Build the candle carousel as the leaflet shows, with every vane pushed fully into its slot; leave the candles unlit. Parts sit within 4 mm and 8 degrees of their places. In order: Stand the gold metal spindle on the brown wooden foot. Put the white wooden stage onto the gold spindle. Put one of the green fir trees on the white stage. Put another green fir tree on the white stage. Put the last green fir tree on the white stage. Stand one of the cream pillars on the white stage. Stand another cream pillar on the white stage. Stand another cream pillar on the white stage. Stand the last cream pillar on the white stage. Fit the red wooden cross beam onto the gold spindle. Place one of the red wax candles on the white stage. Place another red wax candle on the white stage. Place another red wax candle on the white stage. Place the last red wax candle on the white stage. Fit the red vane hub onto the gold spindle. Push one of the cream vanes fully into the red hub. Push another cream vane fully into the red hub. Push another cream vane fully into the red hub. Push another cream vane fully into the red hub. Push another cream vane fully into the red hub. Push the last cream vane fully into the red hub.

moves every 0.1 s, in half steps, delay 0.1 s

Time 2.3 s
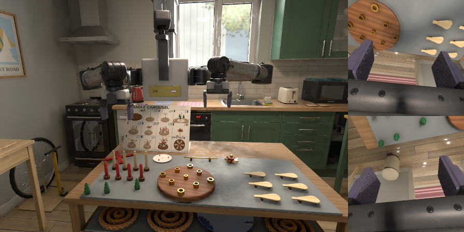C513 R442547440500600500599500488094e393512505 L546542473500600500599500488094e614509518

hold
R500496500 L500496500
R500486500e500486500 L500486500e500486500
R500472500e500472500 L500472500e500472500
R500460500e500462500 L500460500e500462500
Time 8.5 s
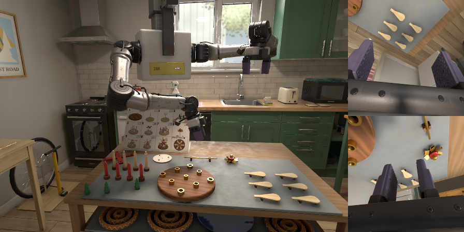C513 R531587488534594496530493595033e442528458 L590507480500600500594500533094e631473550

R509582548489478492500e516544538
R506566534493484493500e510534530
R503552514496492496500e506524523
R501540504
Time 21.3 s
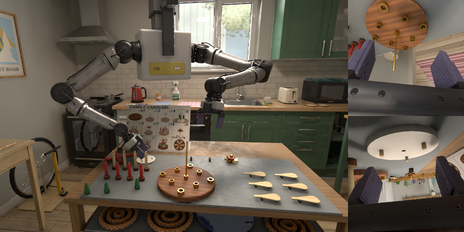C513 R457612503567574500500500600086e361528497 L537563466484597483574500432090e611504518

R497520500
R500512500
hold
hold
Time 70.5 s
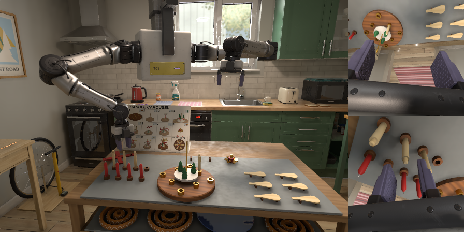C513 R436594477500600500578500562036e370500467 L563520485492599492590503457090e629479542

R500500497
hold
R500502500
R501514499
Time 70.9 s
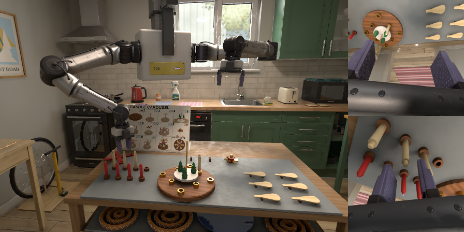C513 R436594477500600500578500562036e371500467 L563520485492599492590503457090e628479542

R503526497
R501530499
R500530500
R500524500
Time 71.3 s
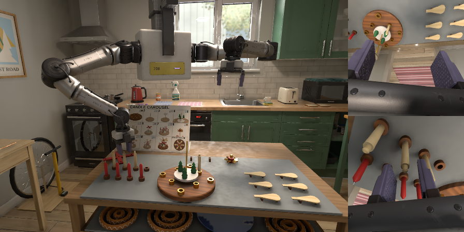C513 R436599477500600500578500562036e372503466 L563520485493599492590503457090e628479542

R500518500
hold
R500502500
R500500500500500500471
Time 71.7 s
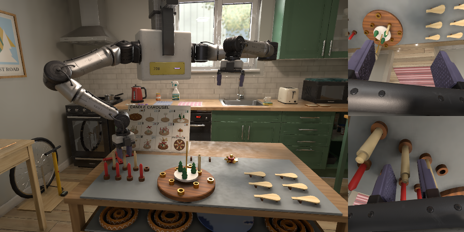C513 R436603477500600500578500562036e374505466 L563520485493599492590503457090e628479542

hold
hold
hold
hold
hold
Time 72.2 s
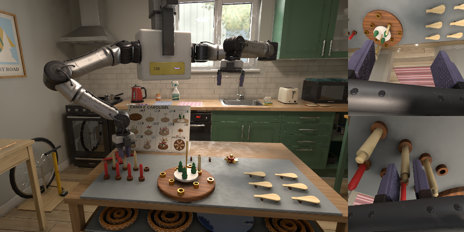C513 R436603477500600500578500562019e374505466 L563520485492599492590503457090e629479542

hold
hold
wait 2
R500488500
R500474500e483494511
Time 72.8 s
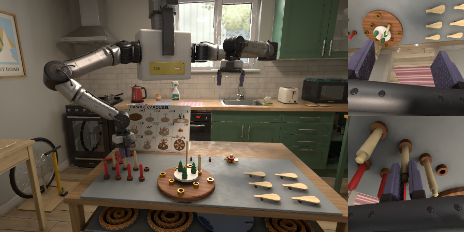C513 R436603477500600500578500562012e374505466 L563520485493599492590503457090e629479542

R499464499e478490514
R503458497
R522444477500502500500
R543434456499506501500
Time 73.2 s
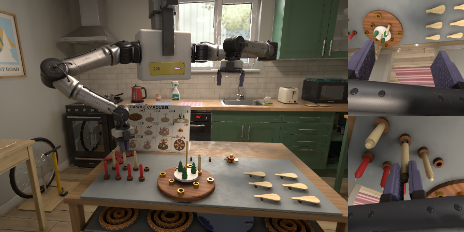C513 R437594476500600500579500562012e370503468 L563520485492599492590503457090e629479542

R569436444500506500500
R590446443500506500500e566484447
R608464452500506500500e590496440
R620480466e605510444
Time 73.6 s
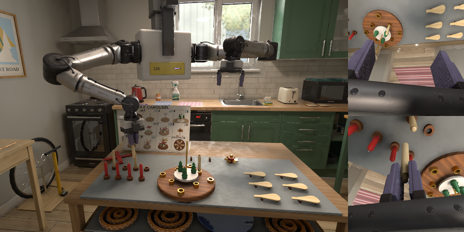C513 R454581464500600500582500558012e378498460 L563520485493599492590503457090e629479542

R623494480e614518452
R624500487e620518461
R626508492
R623514494499502499500
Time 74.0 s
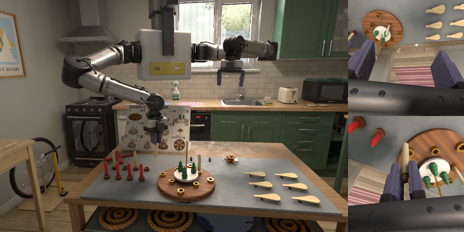C513 R481580460500600500582500557012e403501449 L563520485493599492590503457090e628479542

R599524496499506499500
R571532496500510500500
R537534497500510500500
R513530498
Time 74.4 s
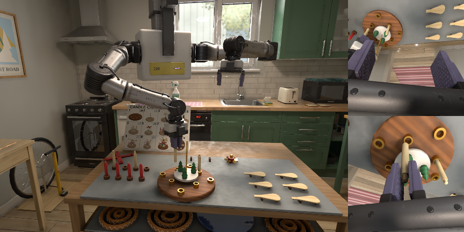C513 R500586459499600500585501553012e425508447 L563520485493599492590503457090e628479542

R500526500
R497524500e506508503
R500514500
hold
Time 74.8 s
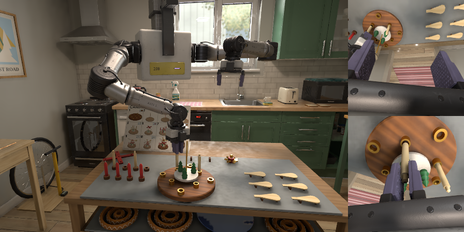C513 R501591459500600500586500552012e427511448 L563520485493599492590503457090e629479542

R500500500
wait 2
R500504500
R499508499
R499510499
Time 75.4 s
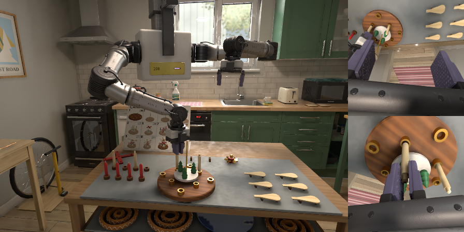C513 R501592459500600500586500552012e428512448 L563520485492599492590503457090e629479542

R500510500
R500510500
R500510500
R500510500
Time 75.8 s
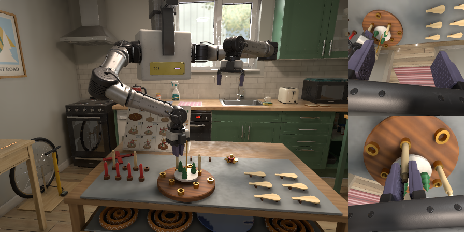C513 R501594459500600500586500552012e428513449 L563520485493599492590503457090e629479542

R500508500
R500508500
R500510500
R500510500
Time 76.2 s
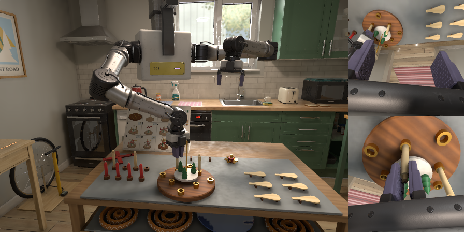C513 R501596459500600500586500552012e428514449 L563520485492599492590503457090e629479542

R500510500
hold
hold
R500502500501500499516
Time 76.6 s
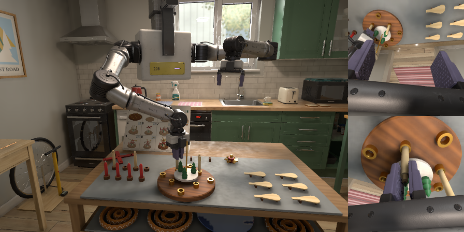C513 R501598459500600500586500552012e429515450 L563520485493599492590503457090e628479542

hold
R500502500500500500500
R500500500
hold
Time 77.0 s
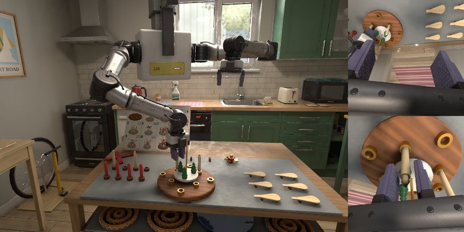C513 R501598459500600500586500552028e428515450 L563520485493599492590503457090e629479542

hold
hold
hold
hold
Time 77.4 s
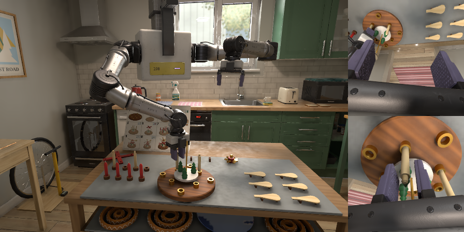C513 R501598459500600500586500552028e428515450 L563520485492599492590503457090e629479542

hold
hold
hold
R500482500
R499460501
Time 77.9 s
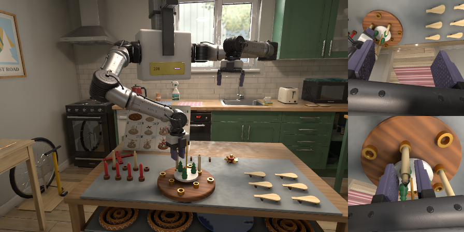C513 R501598459500600500586500552028e428515450 L563520485492599492590503457090e629479542

R493442504500494500500
R483432509500482500508e480452483
R463430517500460500500
R444434529500440500500
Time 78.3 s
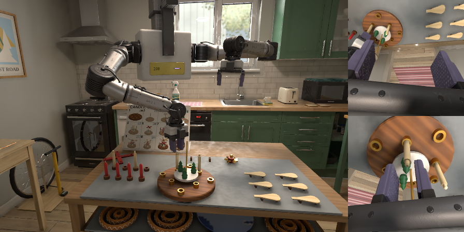C513 R499586460500600500582500557028e425508447 L563520485492599492590503457090e629479542

R421450540501434501500
R406468548501434501500
R397490548500436500500e419470511
R399510543500438500500e422480516
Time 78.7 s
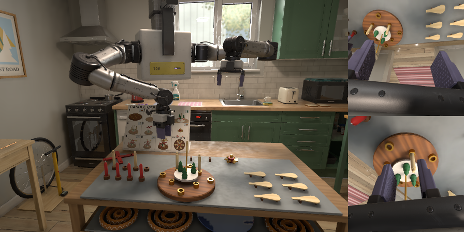C513 R483575468500600500547500588036e410498446 L563520485492599492590503457090e629479542

R408526533501436501500e432488518
R418538523501432501500e439494519
R424548515500434500500e438514529
R431552513500438500500e440530536
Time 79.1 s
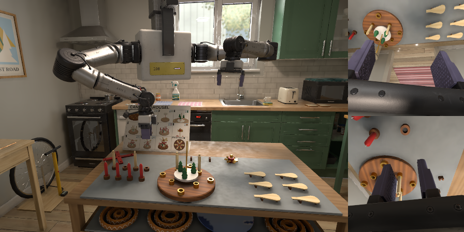C513 R463579475500600500499500600036e395495450 L563520485492599492590503457090e629479542

R448548510499452501500e452532532
R468540505500468500500e466528526
R483536500500484500500e479530521
R492534500e492528514
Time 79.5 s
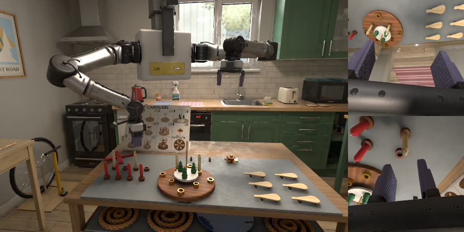C513 R451590478500600500463500593036e384501457 L563520485492599492590503457090e629479542

R499520501
R503506500500500500500
hold
hold
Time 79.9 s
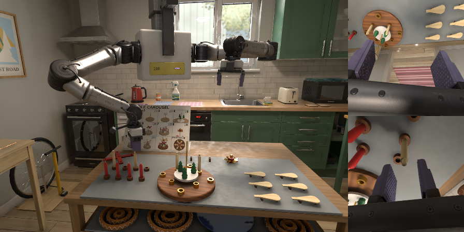C513 R450594478500600500461500592036e384505459 L563520485493599492590503457090e628479542

R499512499
R499526499
R500532500
R500530500
